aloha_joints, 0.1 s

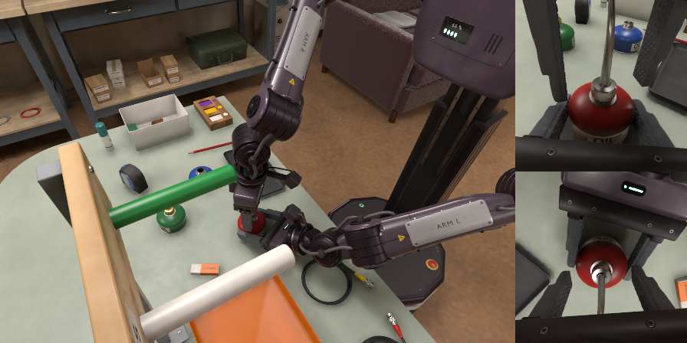R joints 96 1 -138 52 -52 32 -160, 619 -99 67, 0 0 -100, 76 65 0, 69. L joints 46 11 -66 46 -27 21 -150, 619 -97 22, 32 -87 -37, -94 -34 0, 68. Torso joints 765. Camera 870 261 668, -41 -55 -73, -81 59 1
[0.799, 0.194, -1.157, 0.810, -0.468, 0.373, -2.611, 0.62, 1.669, 0.016, -2.413, 0.905, -0.902, 0.560, -2.798, 0.62, 0.765]

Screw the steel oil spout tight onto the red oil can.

[0.799, 0.194, -1.157, 0.810, -0.468, 0.373, -2.612, 0.54, 1.667, 0.015, -2.412, 0.902, -0.903, 0.561, -2.796, 0.26, 0.765]
